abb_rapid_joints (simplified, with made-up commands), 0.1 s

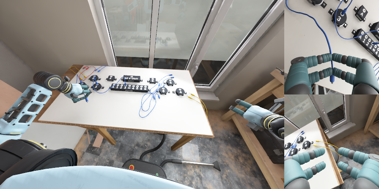R joints 113 112 -121 135 -131 44 -30, 460 -395 189, 78 0 -62, -24 -92 -30, 25, tips 19 -21 109, 19 21 109, -19 21 109, -19 -21 109. L joints -23 56 32 120 63 -85 143, 417 438 126, 40 -4 -92, 62 -73 30, 0, tips 19 6 108, 19 -5 108, -19 -5 107, -19 8 107. Torso joints 694. Base. Head 12 50. Camera 126 16 589, 62 13 -77, 21 -98 0
T_ROB_R: MoveAbsJ [112.5,112.5,-120.7,135.2,-131.3,44.2,-29.7], v10, fine, tool0;
T_ROB_R: g_MoveTo 25.4;
T_ROB_R: Set_thumb [18.6,-20.7,109.3];
T_ROB_R: Set_index [18.6,20.9,109.2];
T_ROB_R: Set_middle [-18.6,21.1,109.2];
T_ROB_R: Set_ring [-18.6,-21.1,109.2];
T_ROB_L: MoveAbsJ [-23.2,55.9,31.8,120.3,62.6,-85.0,142.6], v10, fine, tool0;
T_ROB_L: g_MoveTo 0.0;
T_ROB_L: Set_thumb [18.5,6.0,108.1];
T_ROB_L: Set_index [18.6,-5.2,107.9];
T_ROB_L: Set_middle [-18.6,-4.6,107.3];
T_ROB_L: Set_ring [-18.6,7.8,107.2];
Set_torso [694.2];
Set_base [0.0,0.0,0.0];
Set_head [11.9,50.5];

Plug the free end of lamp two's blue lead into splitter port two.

T_ROB_R: g_MoveTo 24.8;
T_ROB_R: Set_thumb [18.6,-20.7,109.1];
T_ROB_R: Set_index [18.6,20.4,108.6];
T_ROB_R: Set_middle [-18.6,20.8,108.6];
T_ROB_R: Set_ring [-18.6,-20.8,108.6];
T_ROB_L: MoveAbsJ [-22.3,53.6,28.3,124.6,55.8,-72.7,137.6], v300, fine, tool0;
T_ROB_L: Set_thumb [18.5,-5.0,98.1];
T_ROB_L: Set_index [18.6,10.8,92.8];
T_ROB_L: Set_middle [-18.6,10.4,93.3];
T_ROB_L: Set_ring [-18.6,-7.2,93.2];
